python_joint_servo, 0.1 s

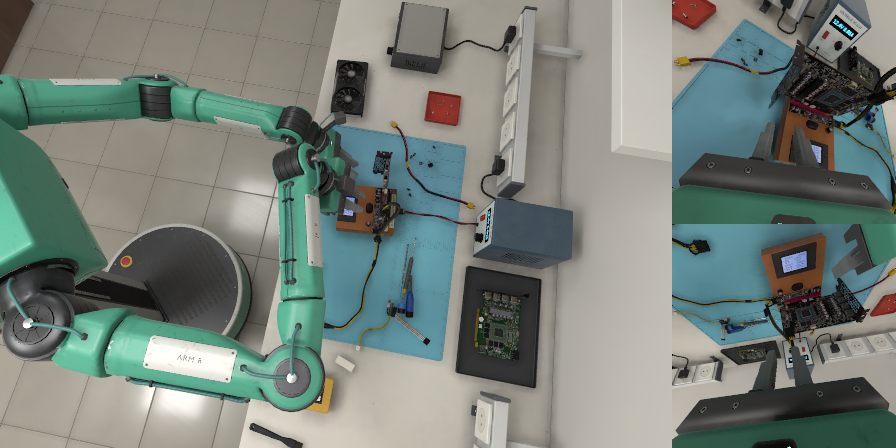R joints 87 48 -88 108 52 -97 101, 655 -307 235, 45 -39 -80, 68 73 2, 22. L joints 54 -2 -58 65 -135 51 21, 732 -186 93, 43 -60 -68, -59 -76 29, 28. Torso joints 661. Camera 447 -531 1116, 15 23 -96, 83 -56 0
right.servo_j([1.511, 0.838, -1.529, 1.879, 0.900, -1.688, 1.761])
right.gripper.move(0.022)
left.servo_j([0.947, -0.032, -1.013, 1.131, -2.360, 0.894, 0.368])
left.gripper.move(0.028)
torso.move(0.661)

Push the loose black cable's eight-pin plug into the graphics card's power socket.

right.servo_j([1.465, 0.924, -1.479, 1.918, 0.949, -1.663, 1.867])
right.gripper.move(0.018)
